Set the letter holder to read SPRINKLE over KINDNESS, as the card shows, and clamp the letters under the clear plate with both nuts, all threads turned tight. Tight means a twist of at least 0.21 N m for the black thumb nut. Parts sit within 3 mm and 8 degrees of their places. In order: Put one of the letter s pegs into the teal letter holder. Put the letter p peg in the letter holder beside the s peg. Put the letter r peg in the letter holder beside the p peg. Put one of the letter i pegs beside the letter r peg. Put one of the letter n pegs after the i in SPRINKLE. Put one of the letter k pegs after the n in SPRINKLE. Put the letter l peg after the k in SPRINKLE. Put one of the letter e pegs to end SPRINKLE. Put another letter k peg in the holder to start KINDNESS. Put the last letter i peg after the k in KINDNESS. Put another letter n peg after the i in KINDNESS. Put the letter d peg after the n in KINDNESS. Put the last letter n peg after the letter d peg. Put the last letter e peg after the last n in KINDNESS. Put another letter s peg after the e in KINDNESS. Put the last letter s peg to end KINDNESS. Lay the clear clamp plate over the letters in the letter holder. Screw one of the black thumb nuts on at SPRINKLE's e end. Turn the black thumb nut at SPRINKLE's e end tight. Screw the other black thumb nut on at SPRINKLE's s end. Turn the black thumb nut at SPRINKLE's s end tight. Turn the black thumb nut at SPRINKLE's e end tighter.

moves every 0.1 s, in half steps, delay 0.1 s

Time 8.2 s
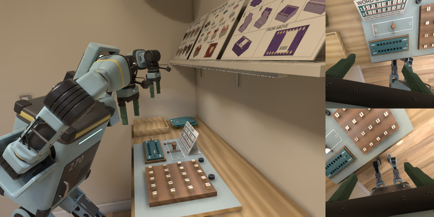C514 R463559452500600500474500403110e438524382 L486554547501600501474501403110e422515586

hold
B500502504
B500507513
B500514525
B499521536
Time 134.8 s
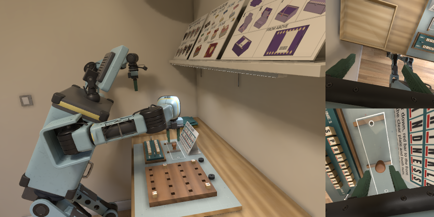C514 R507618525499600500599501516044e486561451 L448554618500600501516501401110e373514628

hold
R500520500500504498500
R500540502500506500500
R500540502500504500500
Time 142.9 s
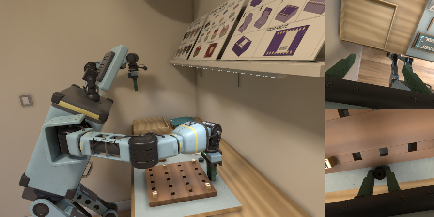C514 R543632451500600500481500598026e478575410 L448554618500600501516501401110e373514629

R500466500500498500500e498478498
R500446500500484500500e500468500
R496434501500470500500
R481440515500466500500
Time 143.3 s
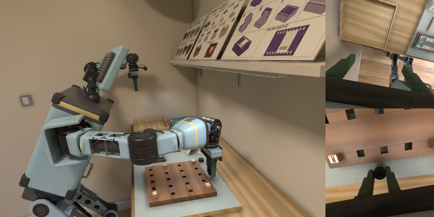C514 R543623451500600500473500596026e478569410 L448554618500600501516501401110e373515628

R461460530500466502500
R438478547500466502500
R422490558500464502500
R417496564500464500500e494496489
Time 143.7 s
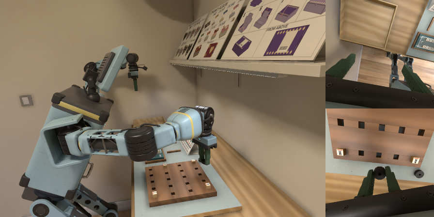C514 R535615457500600500451500587026e477567408 L448554618500600501516501401110e373515628

R415500563502466500500e497492495
R415500563502466502500
R417500566502466502500
R415502565500464502500
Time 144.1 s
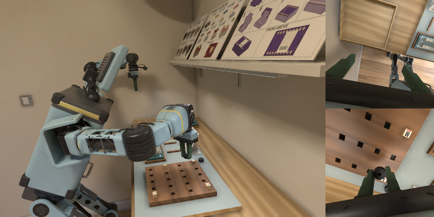C514 R514615473501600500427500569026e476566407 L448554618500600501516501401110e373514629

R415500563500464502500
R415500563502466502500e514494529
R417500564502466500500e516490539
R417500562500464500500e517490543
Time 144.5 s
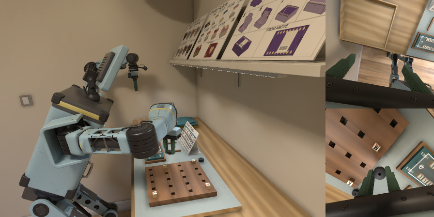C514 R495615487500600500412500547026e479565414 L448554618500600501516501401110e373515628

R424500559500464500500
R442506545500466502500
R463508528502468502500
R482506513502480502500
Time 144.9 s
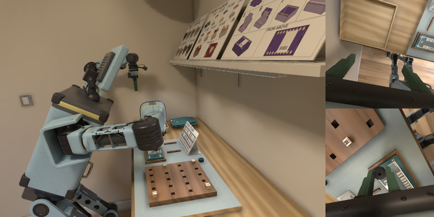C514 R481616499500600499402500521026e483565423 L448554618500600501516501401110e373515628

hold
hold
hold
R504498515500492498500
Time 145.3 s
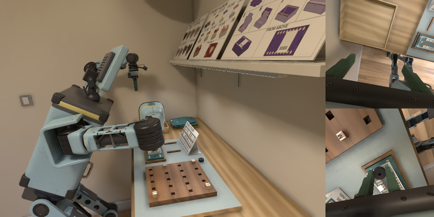C514 R480616500499600500401499516026e483565423 L448554618500600501516501401110e373515628

R506498525500486498500
R503500519
R501502506500498500500
R500504500
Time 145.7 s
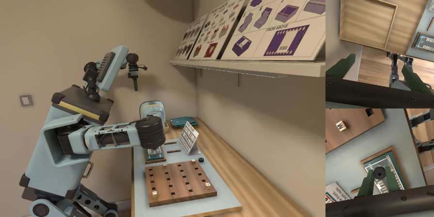C514 R480616503500600500400500509026e484565427 L448554619500600501516501401110e373515628

R500508500
R500512500
R500514500
R500516500
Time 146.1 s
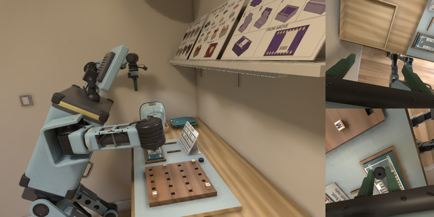C514 R480617503500600500400500509026e484566427 L448554618500600501516501401110e373514628

R500524500500508500500
R500524500500546502500e500504498
R500518498500588502504e499498496
R502502500500606500500e499490496
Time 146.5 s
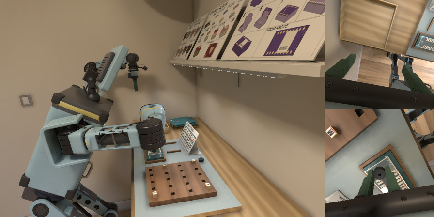C514 R480620503500600500406500533025e484567427 L448554618500600501516501401110e373515628

R502502500498608500500
R500502500498608500500
R500504500500610500500e498492498
R500504500500610500500
